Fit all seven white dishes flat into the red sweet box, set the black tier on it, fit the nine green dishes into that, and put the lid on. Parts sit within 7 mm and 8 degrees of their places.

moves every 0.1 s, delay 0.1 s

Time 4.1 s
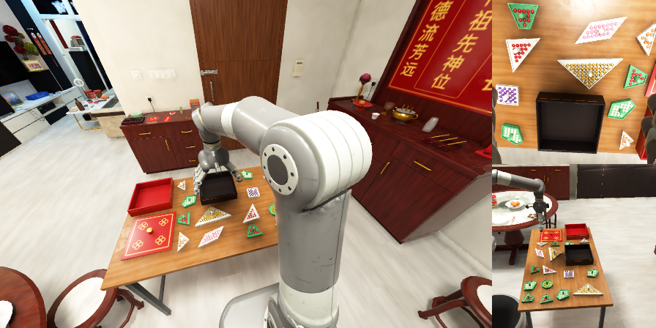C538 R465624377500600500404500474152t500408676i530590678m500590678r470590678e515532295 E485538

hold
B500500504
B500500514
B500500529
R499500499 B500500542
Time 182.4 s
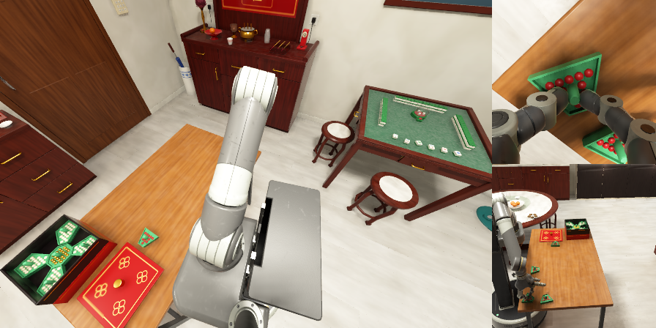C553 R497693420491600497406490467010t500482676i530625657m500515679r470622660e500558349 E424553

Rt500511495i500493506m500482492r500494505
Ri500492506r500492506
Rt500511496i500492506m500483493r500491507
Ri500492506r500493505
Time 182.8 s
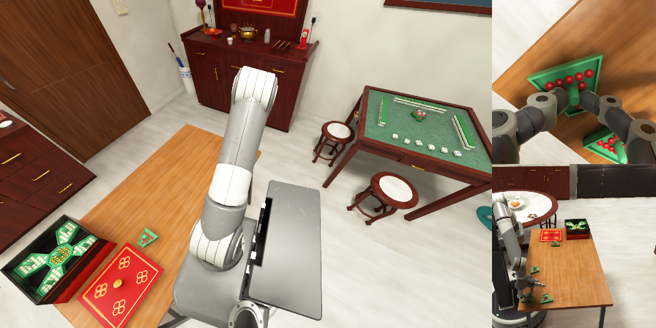C553 R497694420491600497406490467007t500483675i530616664m500514677r470614666e500558349 E424553

Ri500492505r500494504
Ri500492505r500497502
Ri500492505r500496502
Ri500507495r500505497
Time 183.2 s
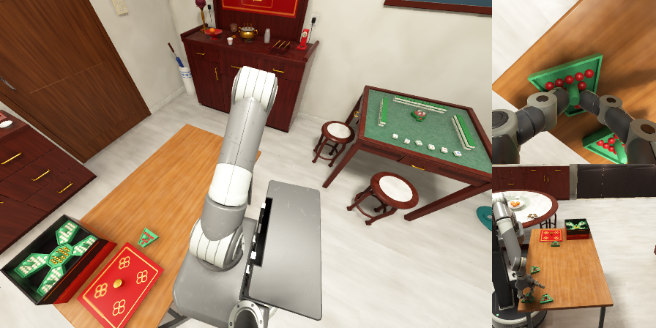C553 R497694420491600497406490467007t500484675i530607670m500514677r470608670e500558349 E424553

Ri500507495r500506496
Rr500507495
Ri500507495
Ri500507495r500503498
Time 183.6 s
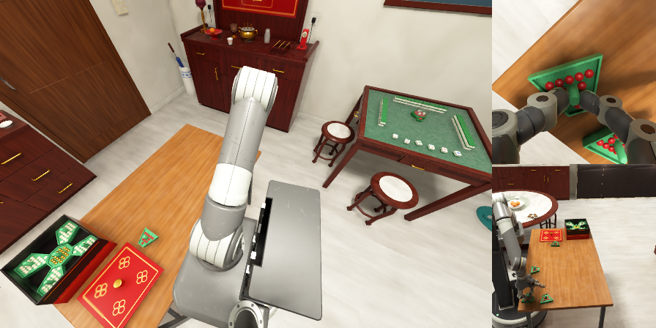C553 R497694420491600497406490467007t500484675i530612666m500514677r470612667e500558349 E424553

Ri500507495r500503498
Ri500507494
hold
hold
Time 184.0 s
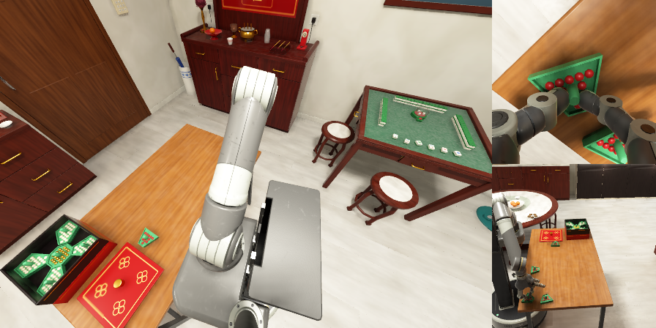C553 R497694420491600497406490467007t500484675i530621660m500514677r470614666e500558349 E424553

hold
R500487500
R499472499500501500500
R496457496500502500500
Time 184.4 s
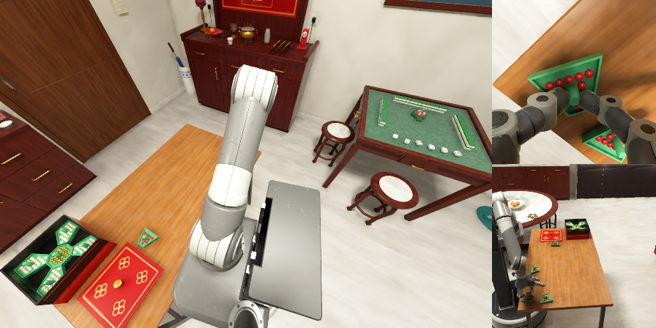C553 R497690420491600497406490467007t500484675i530623658m500514677r470614666e500557348 E424553

R492449493500503500500
R484445487499505500500
R475448479499507500500
R465458471499508500500
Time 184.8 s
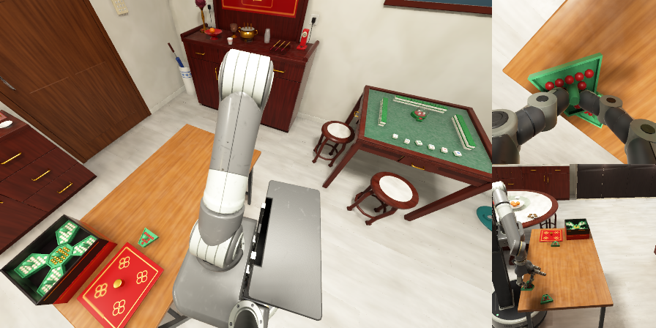C553 R492668416491600498404491473007t500484675i530623658m500514677r470614666e495545337 E424553

R458470465499509500500
R453483462499509500500
R450492459499508500500
R450497458499508500500
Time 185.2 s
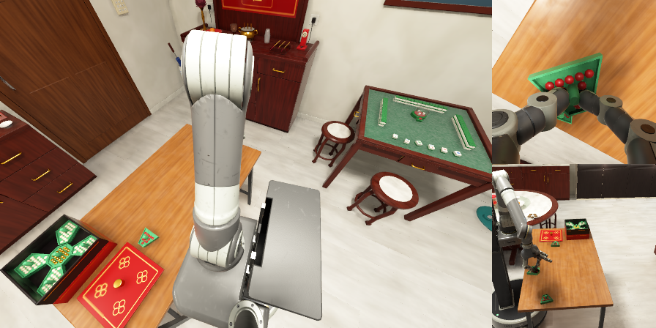C553 R476657403491600500402491485007t500484675i530623658m500514677r470614666e485533321 E424553

R450499459499508501500
R450500459499508501500
R451500459499508501500
R451499459500508500500
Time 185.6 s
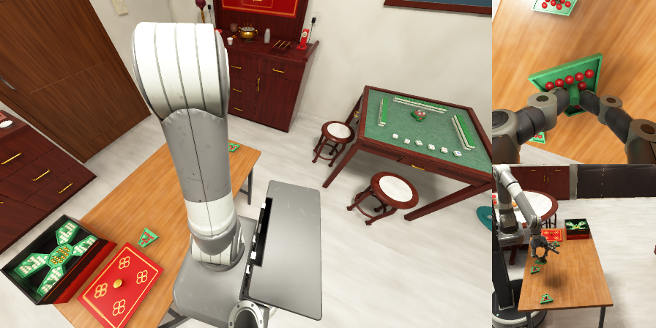C553 R451656382491600501400491499007t500484675i530623658m500514677r470614666e476528307 E424553

R451499459500508500500
R450500458499508501500
R450500459499508501500
R450500459499508501500
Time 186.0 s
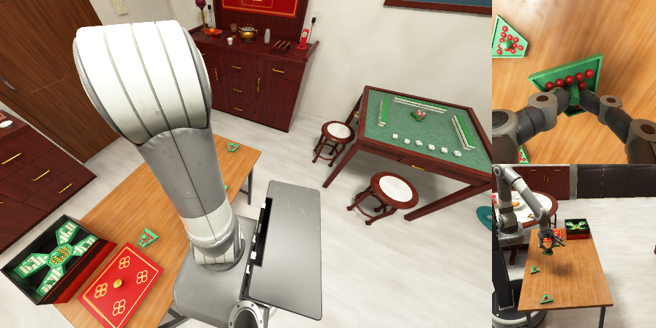C553 R429656364491600502401491512007t500484675i530623658m500514677r470614666e471525295 E424553

R450500459499508501500
R451500459500508501500
R451500460500508501500
R450500459499508501500
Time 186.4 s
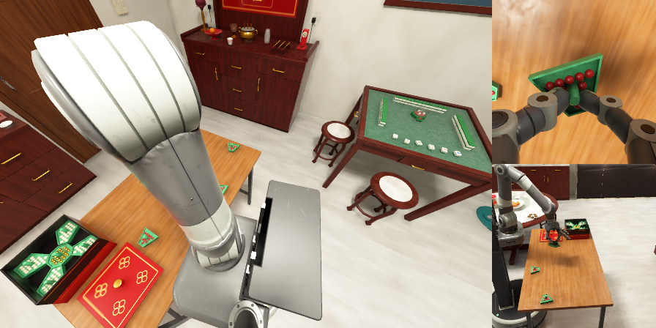C553 R407656346491600504403491524007t500484675i530623658m500514677r470614666e468525290 E424553

R450500459499508501500
R450500459499508501500
R450499459500509501500e484505517
R450499459500509501500e480507519
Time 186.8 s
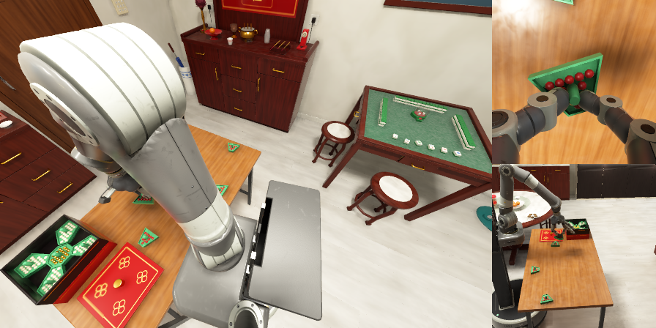C553 R385656328492600504407491536007t500484675i530623658m500514677r470614666e463525293 E424553

R450500460499508501500e474508517
R450500459499508501500e468510514
R450500459500508501500
R451500459500508501500
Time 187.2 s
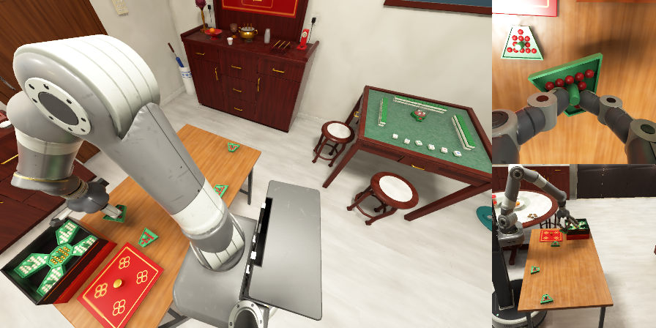C553 R363656310493600505413491548007t500484675i530623658m500514677r470614666e451529301 E424553

R451500459500508501500
R450500459500508501500
R450499459500508501500
R450499459500508501500
